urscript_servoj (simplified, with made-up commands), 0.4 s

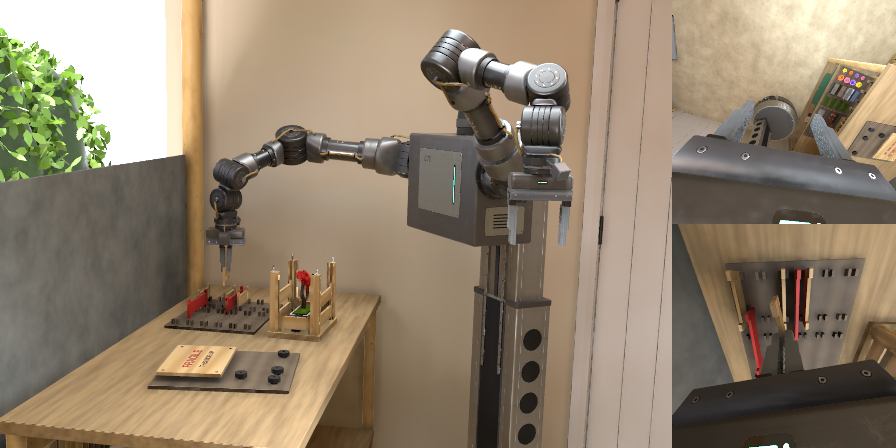R joints 100 40 -124 71 -66 16 -126, 596 -440 135, 0 0 -100, -93 38 0, 5. L joints 133 12 86 112 65 36 19, 280 610 383, -1 0 -100, 89 -46 -1, 80. Torso joints 778. Base. Camera 1183 1769 618, -39 -91 -15, -92 39 2
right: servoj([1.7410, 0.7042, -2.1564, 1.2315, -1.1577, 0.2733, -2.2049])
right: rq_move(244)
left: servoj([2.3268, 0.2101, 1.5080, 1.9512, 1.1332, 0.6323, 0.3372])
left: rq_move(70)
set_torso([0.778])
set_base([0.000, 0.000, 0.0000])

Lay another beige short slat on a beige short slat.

right: servoj([1.8139, 0.6783, -2.1157, 1.5007, -1.1914, 0.2123, -2.2436])
right: rq_move(255)
set_base([0.000, 0.000, -0.0001])
